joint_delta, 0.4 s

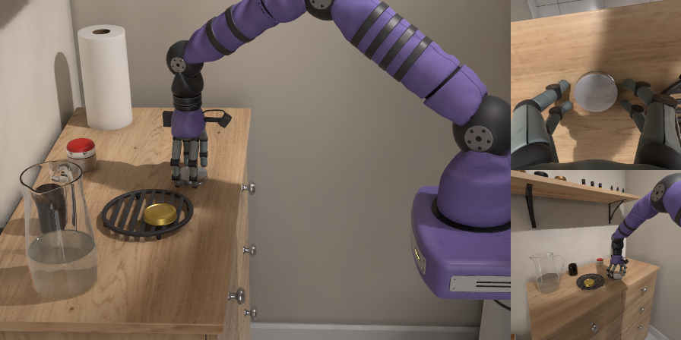R joints 24 50 6 76 -5 55 -102, 621 -207 869, 0 0 -100, 9 100 0, 80, tips 19 -48 147, 18 48 147, -18 48 147, -18 -48 147. Torso joints 517. Camera 400 1404 1693, 5 -89 -45, -100 -4 -1

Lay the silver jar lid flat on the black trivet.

R500502500501500496500494t500505500i500494500m500495500r500506500
